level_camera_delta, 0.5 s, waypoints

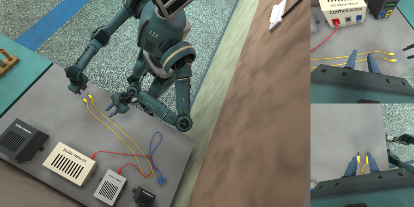R -278 1005 470, -5 100 4, 50 -1 86, 31. L -92 938 313, -61 70 -37, -51 1 86, 31. Base. Camera 1091, 17 91 38, 98 -18 0

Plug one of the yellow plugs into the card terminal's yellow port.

R518531452492523490500 L476501520500514501500 B500500500
